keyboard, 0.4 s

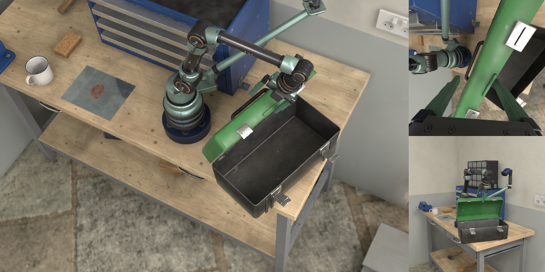R 56 1459 1000, -41 89 22, 78 46 -43, 80. Camera 1794, -7 85 52, 100 9 0

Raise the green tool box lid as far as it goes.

> a31 f10 w40 k13 e12 l14
